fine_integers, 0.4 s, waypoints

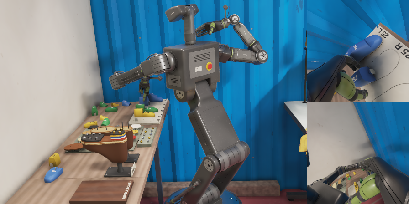R 131 -208 485, -11 91 -40, 98 16 8, 96, tips 15 -12 123, 21 106 124, 4 106 125, -13 107 122, -28 104 102. L 492 34 48, 3 32 -95, -74 64 19, 63, tips 15 -8 125, 24 -86 126, 6 -86 126, -10 -41 63, -21 -40 57. Base. Camera -1394 1292 694, 78 -55 -29, -60 -80 -9
13052,-20850,48529,-13358,-16522,-9684,9600,1496,-1206,12306,2111,10567,12423,395,10634,12532,-1254,10671,12162,-2815,10437,10222,49222,3354,4784,-11919,26996,4163,6331,1489,-786,12468,2363,-8609,12569,620,-8625,12560,-991,-4059,6301,-2138,-3958,5672,0,0,0

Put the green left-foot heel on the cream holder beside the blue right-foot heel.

13032,-20757,48549,-13360,-16526,-9685,9600,1492,-1200,12307,2112,10562,12425,393,10631,12533,-1256,10666,12164,-2815,10434,10224,55032,16764,7790,-13090,26277,3227,8210,1490,182,12447,2357,-9560,12536,621,-9524,12531,-992,-4024,6527,-2080,-3900,5896,-1,-8,0
